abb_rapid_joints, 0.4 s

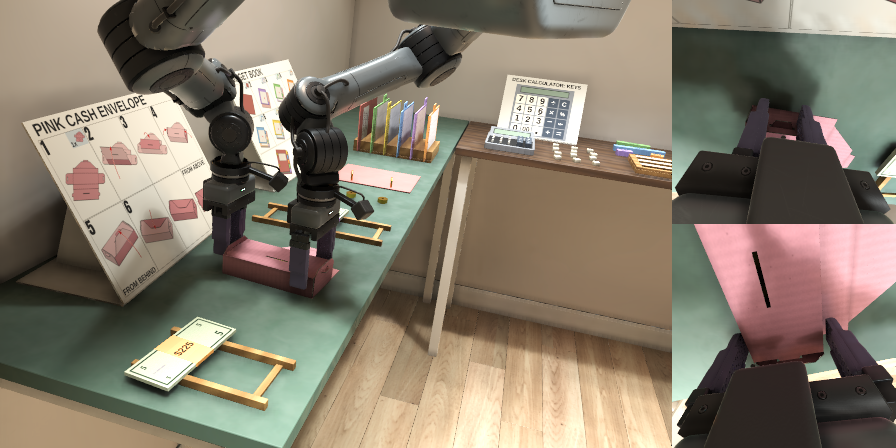R joints 46 16 -94 93 -74 -42 145, 283 -29 33, 0 0 -100, 29 -96 0, 94. L joints 52 8 -83 63 -71 -34 154, 441 18 38, 0 0 -100, 29 -96 0, 36. Torso joints 630. Base. Camera -310 694 489, 56 -74 -37, -77 -63 9
T_ROB_R: MoveAbsJ [46.3,16.4,-94.2,93.1,-73.8,-42.3,145.4], vmax, fine, tool0;
T_ROB_R: g_MoveTo 94.0;
T_ROB_L: MoveAbsJ [51.8,7.8,-83.2,63.3,-71.2,-33.6,154.3], vmax, fine, tool0;
T_ROB_L: g_MoveTo 35.6;
Set_torso [629.9];
Set_base [0.0,0.0,0.0];

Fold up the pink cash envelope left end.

T_ROB_R: MoveAbsJ [51.2,17.1,-97.2,96.7,-74.7,-38.7,146.4], vmax, fine, tool0;
T_ROB_R: g_MoveTo 54.0;
T_ROB_L: MoveAbsJ [51.8,7.8,-83.2,63.1,-71.1,-33.5,154.2], vmax, fine, tool0;
